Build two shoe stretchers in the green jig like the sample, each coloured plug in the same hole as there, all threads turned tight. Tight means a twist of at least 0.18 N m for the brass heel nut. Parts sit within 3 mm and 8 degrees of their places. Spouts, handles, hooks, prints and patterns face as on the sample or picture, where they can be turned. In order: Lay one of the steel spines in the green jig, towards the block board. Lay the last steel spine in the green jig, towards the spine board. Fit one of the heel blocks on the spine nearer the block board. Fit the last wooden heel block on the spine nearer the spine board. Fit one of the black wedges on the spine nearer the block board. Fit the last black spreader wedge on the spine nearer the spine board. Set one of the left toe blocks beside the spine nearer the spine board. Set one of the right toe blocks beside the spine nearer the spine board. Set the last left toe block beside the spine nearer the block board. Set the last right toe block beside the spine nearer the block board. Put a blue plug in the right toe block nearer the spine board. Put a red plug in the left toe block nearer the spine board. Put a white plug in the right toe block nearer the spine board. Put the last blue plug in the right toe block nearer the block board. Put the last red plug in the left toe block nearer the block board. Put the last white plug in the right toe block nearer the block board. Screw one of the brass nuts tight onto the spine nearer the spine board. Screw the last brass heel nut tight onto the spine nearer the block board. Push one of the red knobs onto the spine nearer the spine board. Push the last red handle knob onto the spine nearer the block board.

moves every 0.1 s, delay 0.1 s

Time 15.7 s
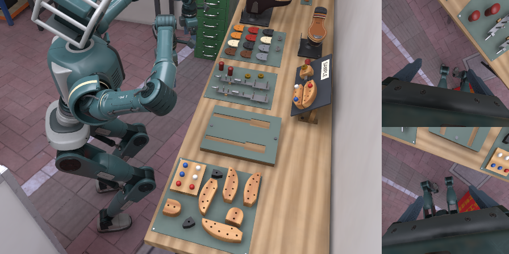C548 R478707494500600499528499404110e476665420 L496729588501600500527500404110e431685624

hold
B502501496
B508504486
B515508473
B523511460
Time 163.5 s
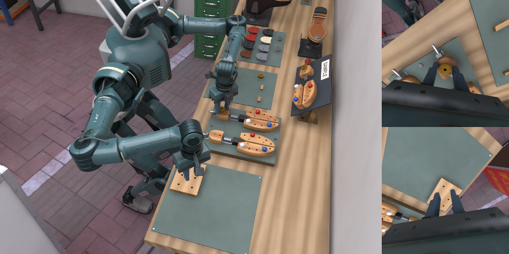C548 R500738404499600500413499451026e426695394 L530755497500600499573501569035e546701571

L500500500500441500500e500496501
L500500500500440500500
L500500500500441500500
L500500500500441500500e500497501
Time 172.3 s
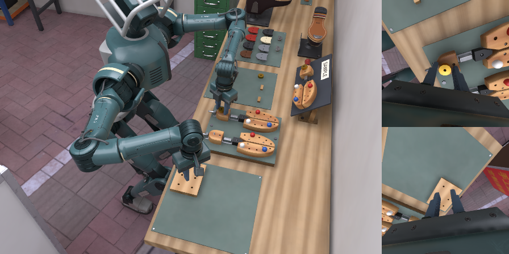C548 R500738404499600500413499451026e426695394 L530755497500600500568500427035e545694571

hold
L500500500500502500481
L500500500500508500500
L500500500500527500500
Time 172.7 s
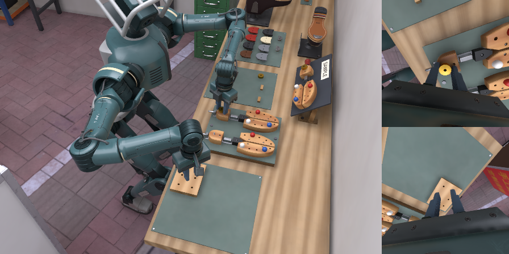C548 R500738404499600500413499451026e426695394 L530755497500600500565500424027e545694571

L500500499500547500500
L500500500499557500500e501504502
L500500500499559500500
L500500500500559500500
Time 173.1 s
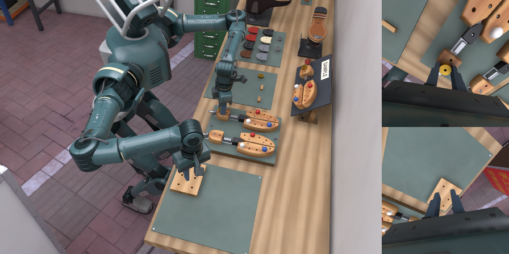C548 R500738404499600500413499451026e426695394 L530755497500600499504499400027e546695571

L500500500500560500500e500502500
L500500500500560500500
L500500500500559500500
L500500500500559500500
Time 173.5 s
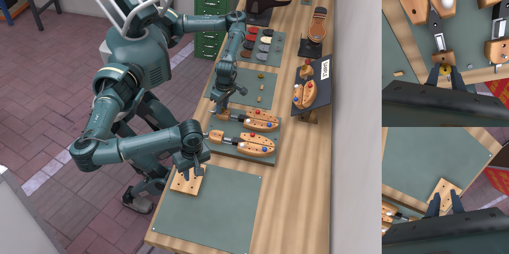C548 R500738404499600500413499451026e426695394 L530755497500600499426500433027e546696571

L500500500500559500500e500502499
L500500500500559501500
L500500500500560501500
L501500500500559500500e500503499
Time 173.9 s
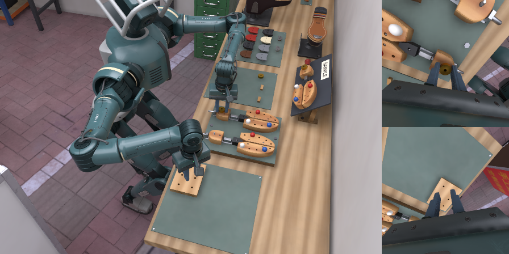C548 R500738404499600500413499451026e426695394 L530755497500600499401500515027e546698571

L501500500500559500500
L501500500500559500500
L501500500500559500500e500501500
L501500500500559500500
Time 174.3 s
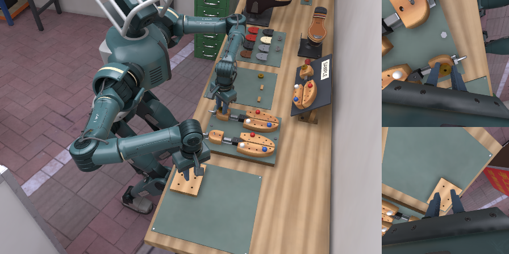C548 R500738404499600500413499451026e426695394 L530755497500600499458500591027e546700571

L501500500500560500500
L501500499500560500500e500502499
L501500499500559500500
L501500499500559500500
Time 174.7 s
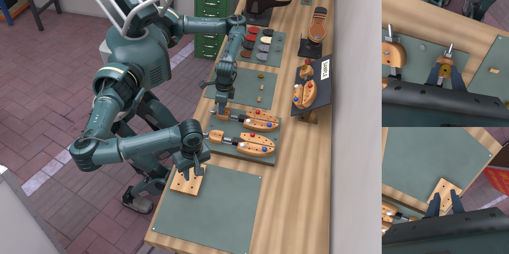C548 R500738404499600500413499451026e426695394 L530755497500600500533500594027e546701571

L501500500500559500500e500501500
L501500500499560500500
L501500500499555500500
L501500500500535500500e500500500
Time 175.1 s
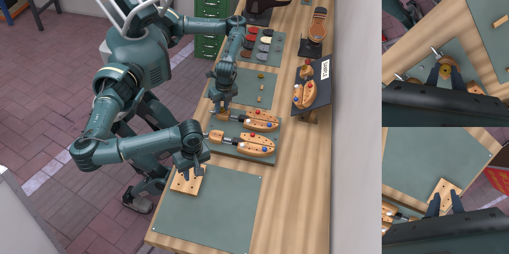C548 R500738404499600500413499451026e426695394 L530755497500600499594500535027e546702571

L501500500500513500500
hold
hold
L501500499500497500510
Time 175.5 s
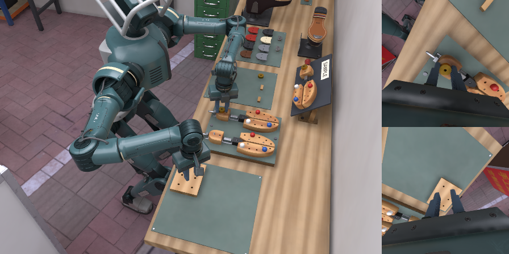C548 R500738404499600500413499451026e426695394 L530755497500600500599500515027e546702571

L501500499500492500508
L501500500500472500500
L499500500500452500500e500497501
L499500500500443500500
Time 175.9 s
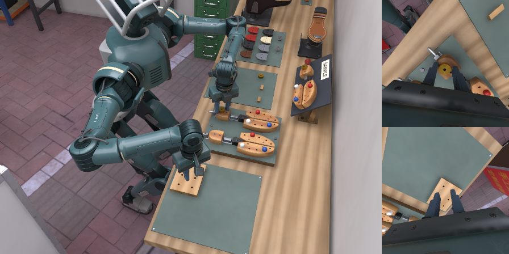C548 R500738404499600500413499451026e426695394 L530755497500600500591500542035e546702571

L500500500500441500500
L500500500500441500500e500496501
L500500500500441500500
L500500500500441500500
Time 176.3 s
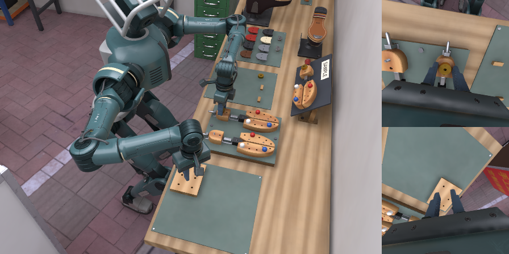C548 R500738404499600500413499451026e426695394 L530755497500600499515501599035e546700571

L500500500500441500500
L500500500500441500500e500496501
L500500500500441500500
L500500500500441500500
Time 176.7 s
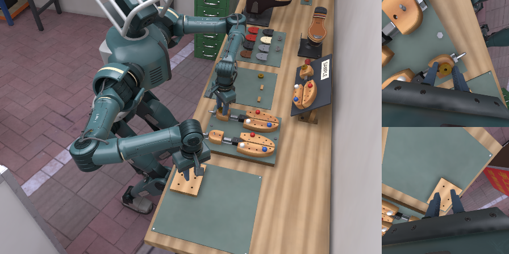C548 R500738404499600500413499451026e426695394 L530755497500600499442501582035e546700571

L500500500500441500500
L500500500500441500500e500497501
L500500500500440500500
L500500500500441501500e500496501
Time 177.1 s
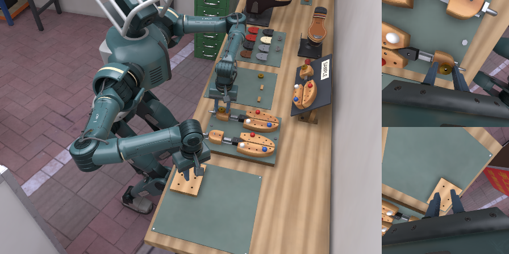C548 R500738404499600500413499451026e426695394 L530755497500600499400500496035e546698571

L500500500500441501500
L500499500501441500500
L500500500501441500500e499494498
L500500500500441500500
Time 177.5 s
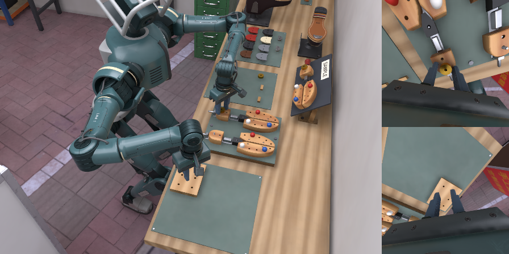C548 R500738404499600500413499451026e426695394 L530755497500600500431499428035e546698571

L500500500500441500500
L500499500500441500500
L500499500500441500500e499494499
L500500500500440500500
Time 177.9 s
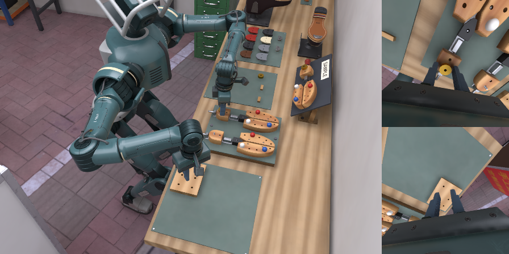C548 R500738404499600500413499451026e426695394 L530755497500600499511499401035e546696571

L500500500500444500500
L500500500500465500500
hold
L500500500500498500500
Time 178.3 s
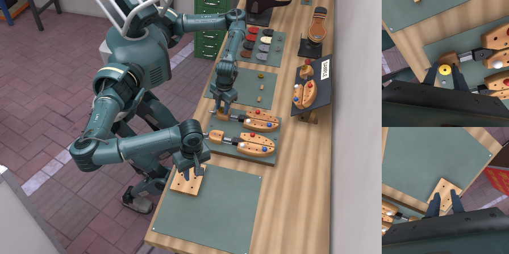C548 R500738404499600500413499451026e426695394 L530755497500600499569500427035e545694571

hold
hold
L500500500500502500481
L500500500500508500500
L500500500500525500500e500499500
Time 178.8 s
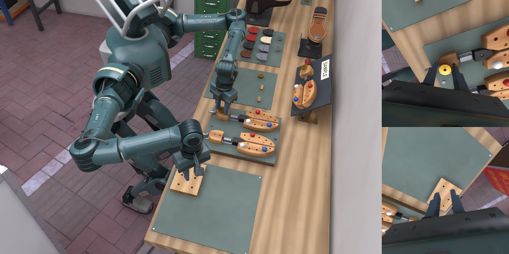C548 R500738404499600500413499451026e426695394 L530755497500600499567500426031e545694571

L500500500500543500500
L500501500500552500500
L500501500499554500500
L500501500499554500500e500502500
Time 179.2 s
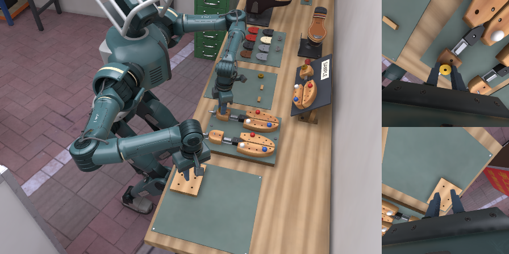C548 R500738404499600500413499451026e426695394 L530755497500600499510499401026e546695571

L500501500500554500500
L500501500500554500500
L500501501500554500500
L500501501500554500500
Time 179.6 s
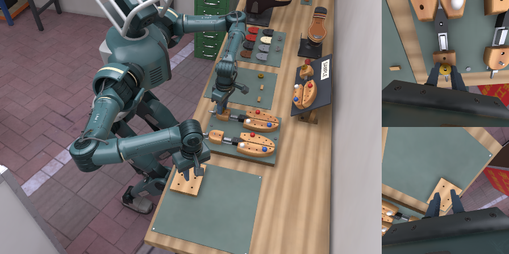C548 R500738404499600500413499451026e426695394 L530755497500600499429499430026e546697571

L500501500500552500500e500502499
L500501500500540500500
L500501500500526500500
L500501500500519500500
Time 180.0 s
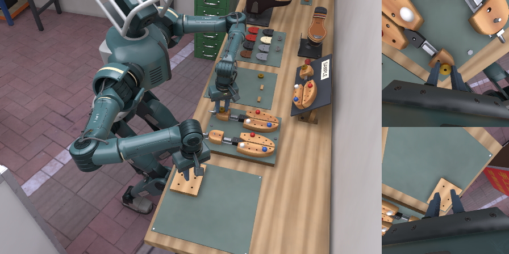C548 R500738404499600500413499451026e426695394 L530755497500600499402500482026e546698571

L500501500500518500500
L501501500500518500500
L501501500500520500500
L501501500500532500500e500501500
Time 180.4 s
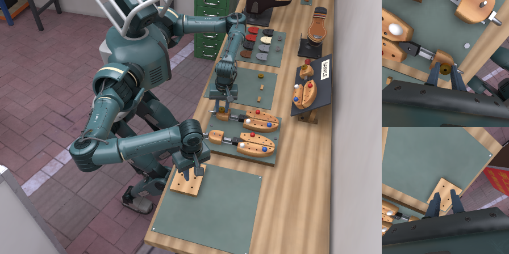C548 R500738404499600500413499451026e426695394 L530755497500600499401500510026e546699571

L501501500500545500500
L501501500500552500500
L501501500500554500500e500501500
L501501500500554500500
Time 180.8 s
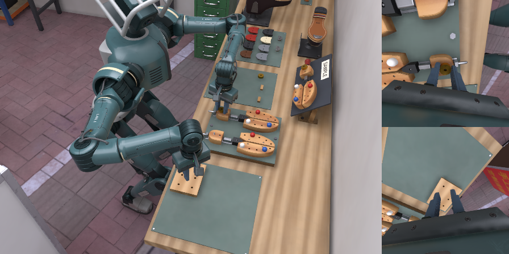C548 R500738404499600500413499451026e426695394 L530755497500600500426500567026e546700571

L501501500500551500500
L501501500500537500500
L501501500500523500500
L502501500500516500500
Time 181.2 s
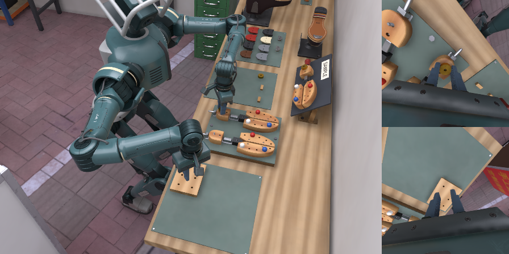C548 R500738404499600500413499451026e426695394 L529755497500600500483500599026e546701571

L502501500500514500500
L501501500500513500500e500497501
L501501499500513500500
L500501499500514500500
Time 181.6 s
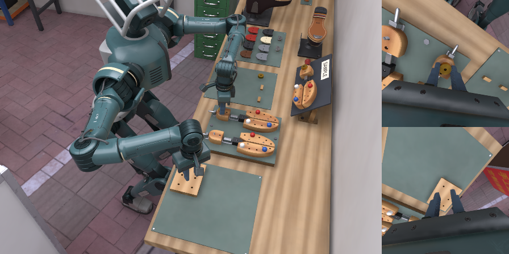C548 R500738404499600500413499451026e426695394 L530755497500600500501501600026e546700571

L500501500500514500500
L500501500500514500500
L500501500500514500500
L500501500500514500500
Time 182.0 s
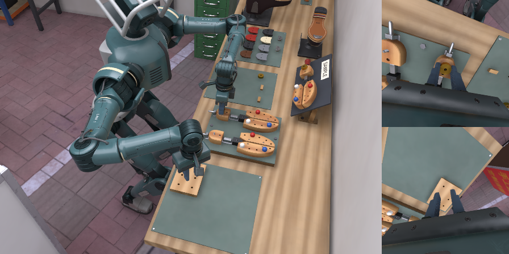C548 R500738404499600500413499451026e426695394 L530755497500600500522500597025e546700571

L500501500500513500500
L500500500500500500500
hold
hold
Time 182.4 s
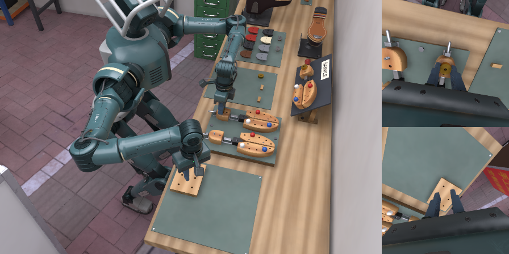C548 R500738404499600500413499451026e426695394 L530755497500600500531500595025e546701571

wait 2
L500500500500500500500
L500501500500505500500
L500501500500510500500
L500502500500513500500
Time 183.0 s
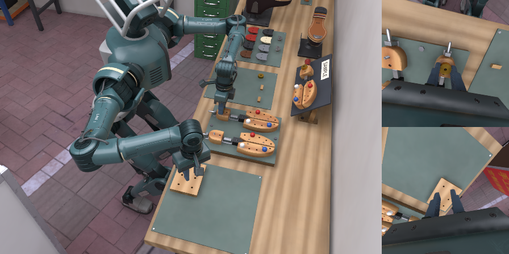C548 R500738404499600500413499451026e426695394 L530755497500600500532500595025e546701571

L500502500500513500500
L500502500500509500500
hold
hold
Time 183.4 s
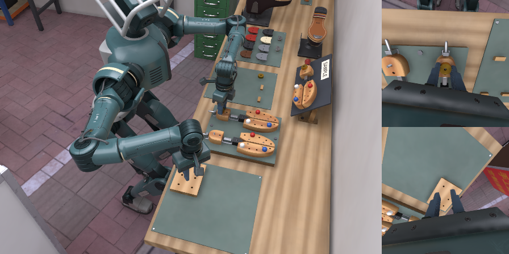C548 R500738404499600500413499451026e426695394 L530755497500600499547501588025e546701571

L500500500500500500500
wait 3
L500500500500500500512
hold
hold
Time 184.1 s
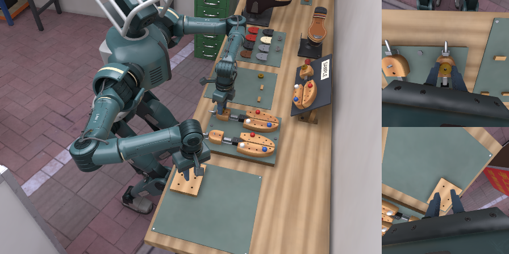C548 R500738404499600500413499451026e426695394 L530755497500600499547501588037e546701571

hold
hold
L500492500
L501483501
L508479508500494500500
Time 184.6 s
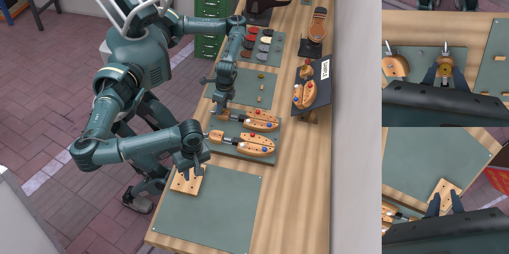C548 R500738404499600500413499451026e426695394 L530754497500600499547501588037e546701571

L518481518500486500500
L531486531500476500500
L541491541500467500500
L545495546500462500500e496496549
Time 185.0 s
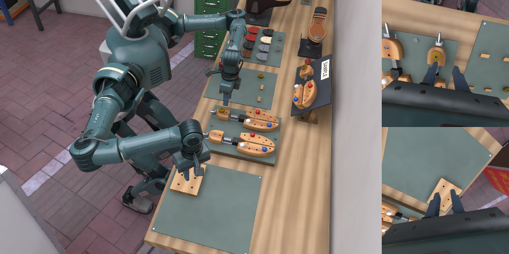C548 R500738404499600500413499451026e426695394 L537746505500600499528501596037e546697580

L547498548501459500500
L547499547501457500500
L546500546500456500500
L546501547500455500500
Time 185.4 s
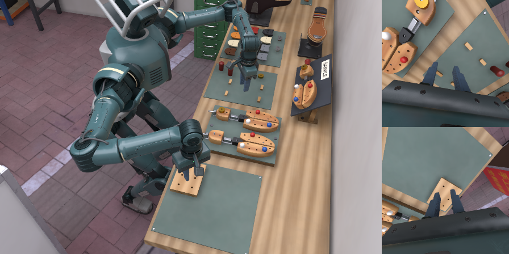C548 R500738404499600500413499451026e426695394 L557744525500600499468500595037e543697599

L546502547500455500500e491500526
L546505546501456500500e491499522
L546509546501458499500
L542518542501462499500
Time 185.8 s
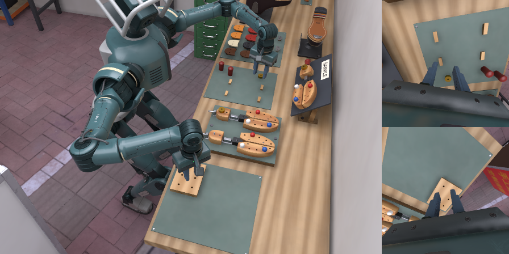C548 R500738404499600500413499451026e426695394 L579746549500600499412500547037e538698613

L536527537500467499500
L524529524500476499500
L512524512500485500500
L503515503500493500500
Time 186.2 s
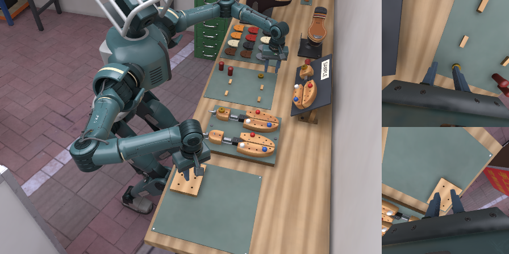C548 R500738404499600500413499451026e426695394 L592755562500600499400500508037e538702615

hold
hold
hold
hold
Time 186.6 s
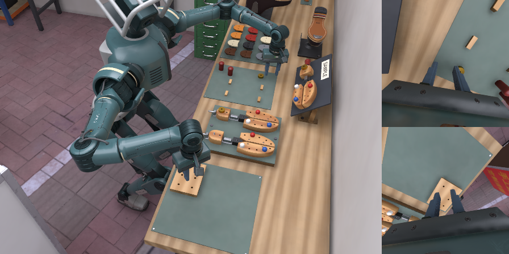C548 R500738404499600500413499451026e426695394 L592759563500600499400500502037e538704615

B493500500
B481500500
B470500500
B471500500
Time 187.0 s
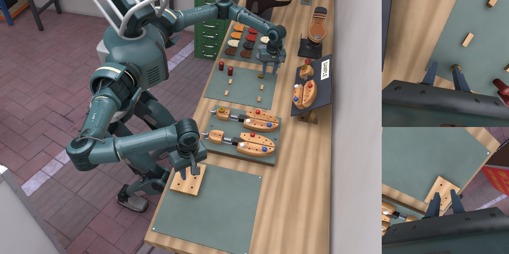C548 R493738406499600500413499451026e420695396 L586759565500600499400500502037e531704617

B482500500
hold
hold
hold
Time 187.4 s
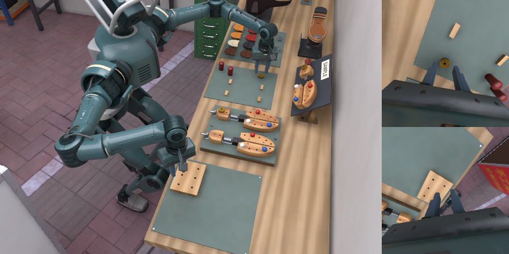C548 R488738408499600500413499451026e415695397 L581759566500600499400500502037e526704619

hold
hold
L500503500
L500508500
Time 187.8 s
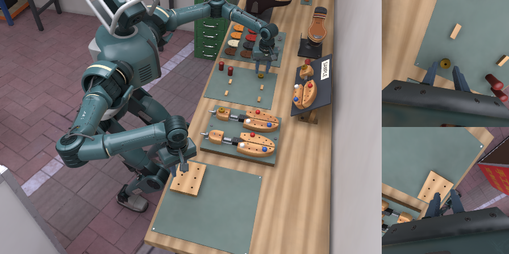C548 R489738407499600500413499451026e415695397 L581759566500600499400500502037e527704619

L500516500
L500520500
L500514500
hold
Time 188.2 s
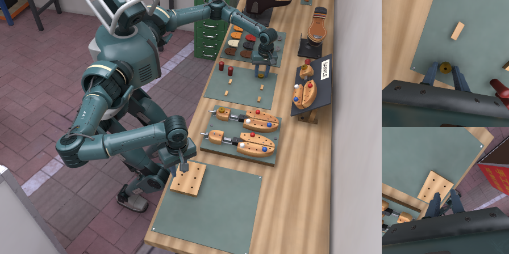C548 R489738407499600500413499451026e415695397 L581766566500600499400500502037e527706618

hold
L500500500
L500500500500500500479
hold
hold
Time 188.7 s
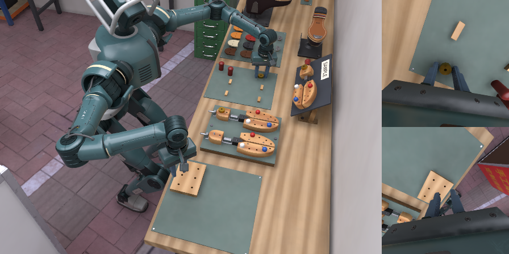C548 R489738407499600500413499451026e415695397 L581766566500600499400500502030e527707619

hold
L500498500
L500485500
L499471498500498500500
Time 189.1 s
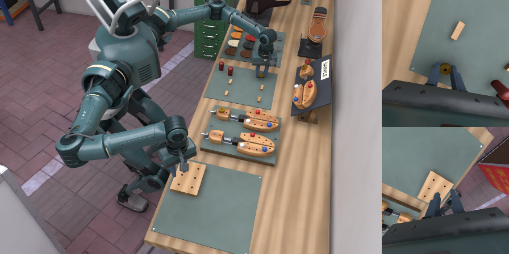C548 R489738407499600500413499451026e415695397 L581765566500600499400500502025e527707618

L493461489500490500500
L486459477500481500500
L478467463501474500500e506484485
L471478453501469500500e508486479
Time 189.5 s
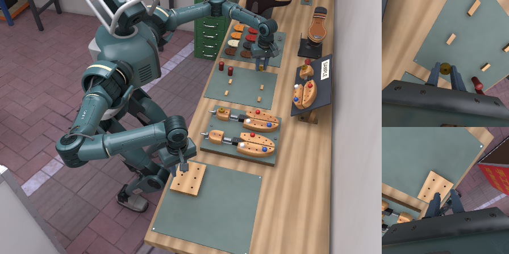C548 R489738407499600500413499451026e415695397 L577749560501600499402501482025e527702617

L467488448500466500500e509491475
L466493446500464500500e510494469
L466497446500462500500e509495467
L467499446500461500500e508495463
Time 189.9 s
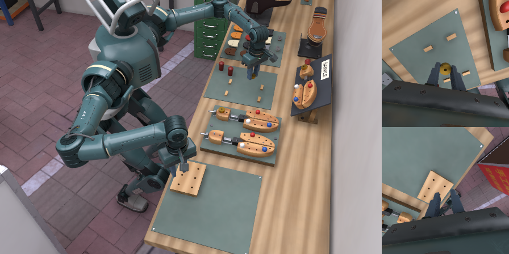C548 R489738407499600500413499451026e415695397 L564744537501600501423501436025e532697606

L466500446499461500500e507497459
L466500446499460500500e505497456
L466500446499460500500e502496454
L466500446499460500500e498493453
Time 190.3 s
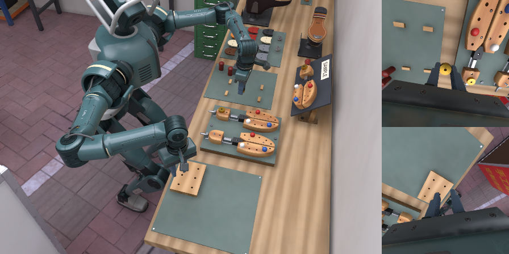C548 R489738407499600500413499451026e415695397 L549744513500600500471501404025e535695589

L467501446499461500500
L467500446500462500500
L466501446499464500500
L466504446499466500500
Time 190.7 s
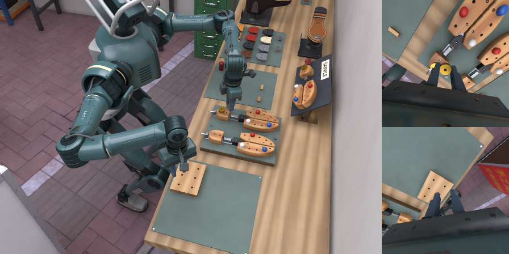C548 R489738407499600500413499451026e415696397 L535745489500600501527501404025e533693567

L468508449499469500500e480500450
L472511454499473499500
L480514468499480499500
L489515483499488500500
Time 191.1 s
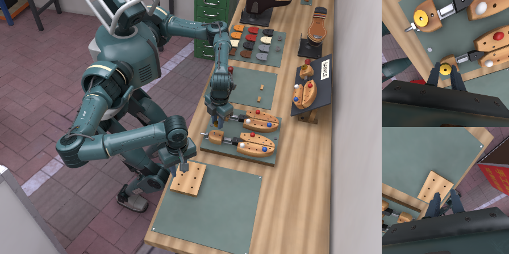C548 R489738407499600500413499451026e415695397 L522748468500600500565500424025e525694545

L497509494499494500500
hold
L501500500500500500500
hold
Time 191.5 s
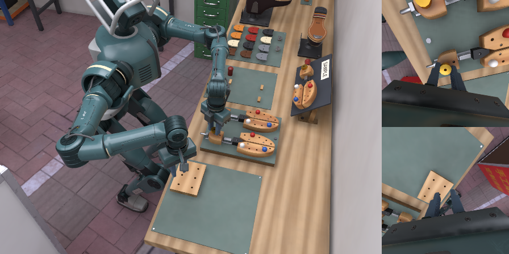C548 R489738407499600500413499451026e415695397 L521752466500600499570499429025e523696541

L500500500
hold
L500500500
L500502500
L500504500
L500505500
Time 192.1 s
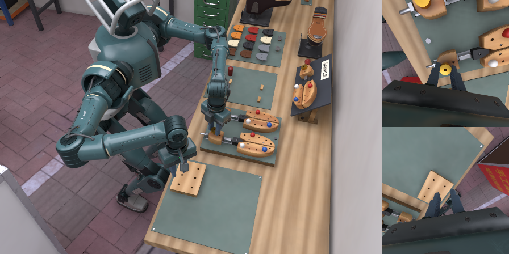C548 R489738407499600500413499451026e415695397 L521752466500600499570500429025e523696541

L500505500
L500500500
hold
hold
